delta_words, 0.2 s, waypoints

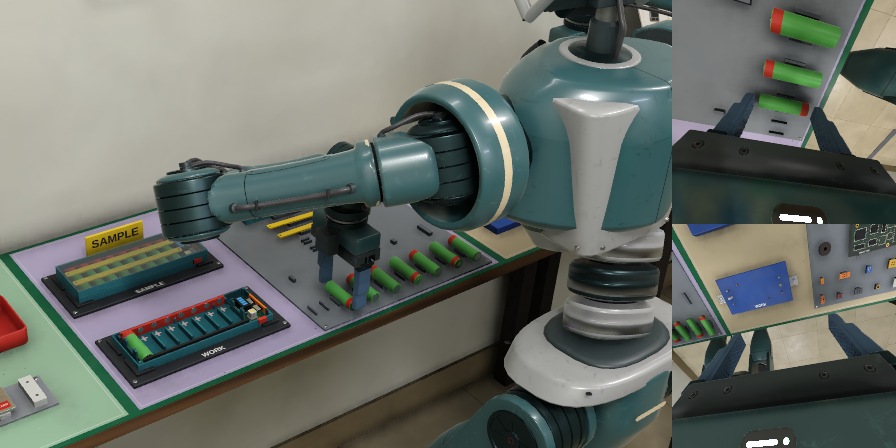R 439 713 1652, 1 100 0, 80 -1 60, 110. L 53 909 1321, 0 100 0, 60 0 -80, 75. Base. Camera 934, 2 52 86, 100 -5 0

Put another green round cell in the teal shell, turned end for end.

L right 0 close 38 B500500500
